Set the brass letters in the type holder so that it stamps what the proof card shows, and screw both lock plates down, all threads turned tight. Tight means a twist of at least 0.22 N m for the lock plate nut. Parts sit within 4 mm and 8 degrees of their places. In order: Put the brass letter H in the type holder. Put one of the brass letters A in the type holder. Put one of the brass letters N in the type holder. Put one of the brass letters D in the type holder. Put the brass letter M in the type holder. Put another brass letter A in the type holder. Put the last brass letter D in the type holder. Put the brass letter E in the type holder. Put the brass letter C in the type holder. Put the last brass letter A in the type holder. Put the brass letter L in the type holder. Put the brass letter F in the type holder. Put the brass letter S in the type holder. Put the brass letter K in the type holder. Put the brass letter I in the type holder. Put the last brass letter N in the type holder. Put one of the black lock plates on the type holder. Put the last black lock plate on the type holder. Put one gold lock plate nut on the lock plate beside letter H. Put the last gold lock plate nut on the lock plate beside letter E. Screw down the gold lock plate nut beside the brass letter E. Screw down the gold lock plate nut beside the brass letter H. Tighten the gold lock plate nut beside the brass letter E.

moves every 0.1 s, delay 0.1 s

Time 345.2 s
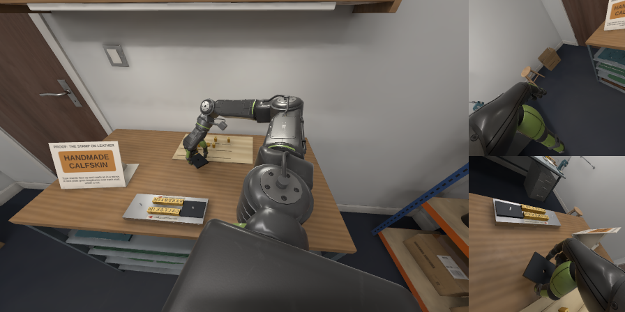C542 R461621371503600497426500433036t515511624i514579625m506545563r490543557l478542551e540558357 L393552176501600500593499464096t515512623i521394624m504394625r487393622l472396602e437551111 E430542

R460499455499480501500
R460499456499480500500e454493505 Le500501500
R461499457500481500500e452491502
R464498459500482500500
R467500461500483500500
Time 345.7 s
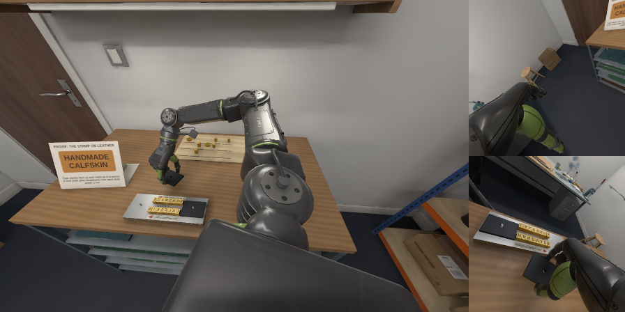C542 R439621347503600498456500410036t515511624i514579625m506545563r490543557l478542551e516555361 L393552176501600500593499464096t515512623i521394624m504394625r487393622l472396602e437551111 E430542

R469500464500484501500
R471501467500485501500
R475502472500488501500e463501490
R481502477500490500500e470500490
R488502486500494500500e481501493
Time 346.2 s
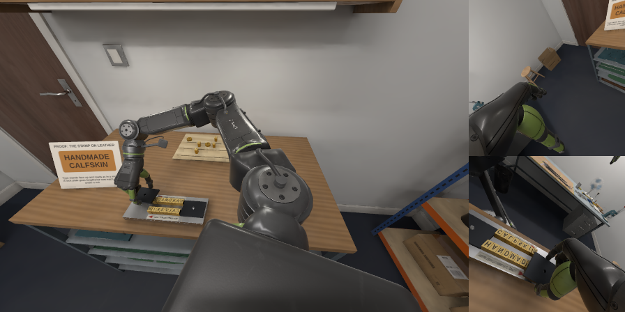C542 R422622329504600499484500401036t515511624i514579625m506545563r490543557l478542551e492555357 L393552176501600500593499464096t515512623i521394624m504394625r487393622l472396602e437551111 E430542

R495503493499497501500e490500496
Re497501499
hold
R501499500
hold
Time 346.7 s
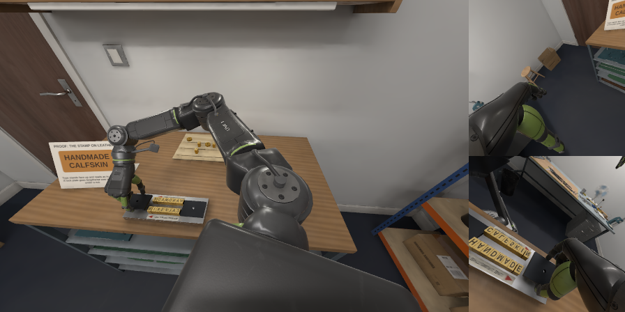C542 R419623325503600498491499400036t515511624i514579625m506545563r490543557l478542551e487556355 L393552176501600500593499464096t515512623i521394624m504394625r487393622l472396602e437551111 E430542

hold
hold
R502499501
R503499501
hold
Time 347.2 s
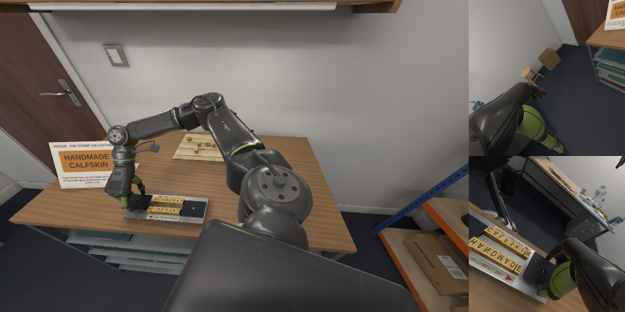C542 R419623325503600498491499400036t515511624i514579625m506545563r490543557l478542551e487556355 L393552176501600500593499464096t515512623i521394624m504394625r487393622l472396602e437551111 E430542

hold
hold
R501499500501500500500
R502499499t499508499i501492499m500500501l501499501
R503500499
R503502500501500501500
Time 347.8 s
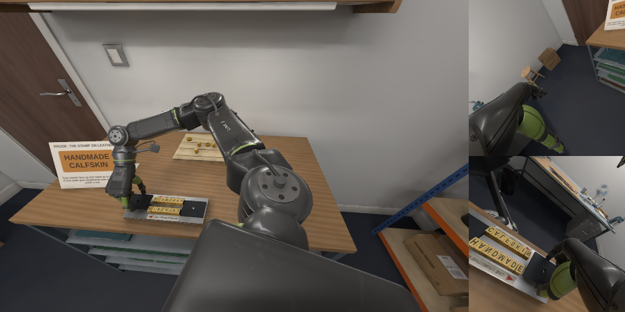C542 R419624325503600499491500400036t515511624i515579625m506545564r490543557l478542552e487556355 L393552176501600500593499464096t515512623i521394624m504394625r487393622l472396602e437551111 E430542

R502504500
R501504500
R500505500
R500504500
R501504500
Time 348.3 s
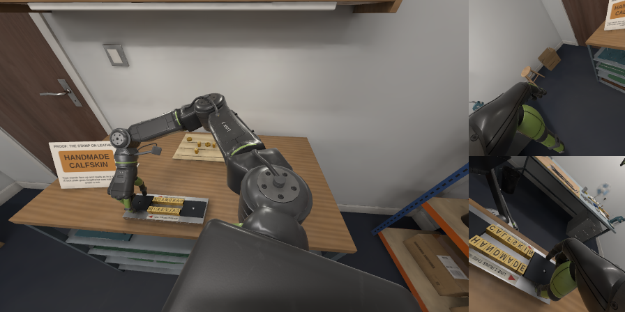C542 R420626325503600500491500400036t514511624i515579625m506545564r490543557l479541552e487557356 L393552176501600500593499464096t515512623i521394624m504394625r487393622l472396602e437551111 E430542

R501504500t501508500
R501504500
hold
hold
R501500500t501507500i501494500
R501501500t500503500i500498500
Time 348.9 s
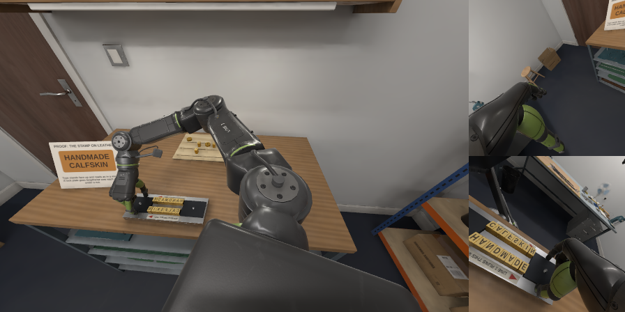C542 R419628325502600500491500400037t514510624i515579625m506545564r490543557l479541552e487558355 L393552176501600500593499464096t515512623i521394624m504394625r487393622l472396602e437551111 E430542

R501500500t500499500i500501500
R501499500t500497500i500503500
R501495500t500495500i500505500
R501490500t500494500i500508500m500499504r500498503l500499502
R501482500t501498500i500506500m500499507r500499504l501498503
R501476500i500503500m500499507r500500504l500499505e503489501
R501475499m500500505r500500504e500487500
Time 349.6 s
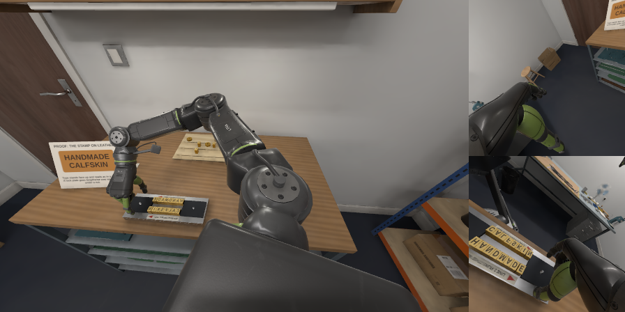C542 R420623325502600500491500400046t514504624i515588625m506543570r490542560l479539555e488557356 L393552176501600500593499464096t515512623i521394624m504394625r487393622l472396602e437551111 E430542

R501477499t500501500m500500503r500500502l500500503
R501483500r500500502
R501487501m500500501r500500502l500500502
R501493500
Rr500499501
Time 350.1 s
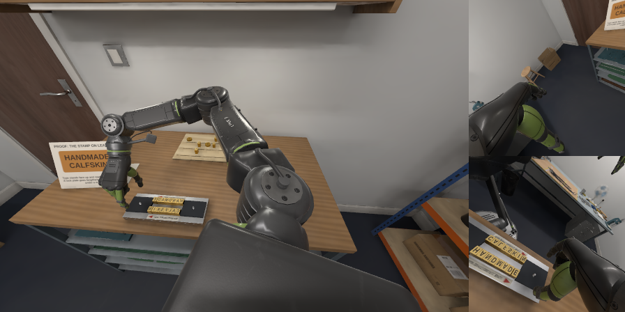C542 R420614325502600500491500400045t515506624i515588625m506543574r490542564l478539559e489552356 L393552176501600500593499464096t515512623i521394624m504394625r487393622l472396602e437551111 E430542

Rr500499501
Rl501500500
Rr500499501
B504503498
B510507495
B517512492
B524518489
